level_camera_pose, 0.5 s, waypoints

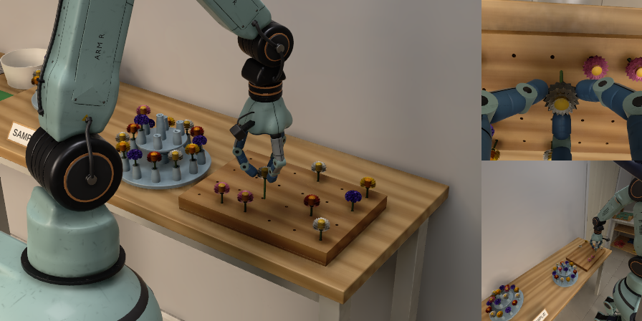R 40 730 1290, 1 100 0, -45 0 90, 27, tips 0 -22 147, 19 12 147, -18 10 146. Base. Camera 1713, 0 48 88, 100 1 0
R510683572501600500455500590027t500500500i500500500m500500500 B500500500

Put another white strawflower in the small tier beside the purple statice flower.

R491669591500600499451501587013t500505498i494495497m505497498
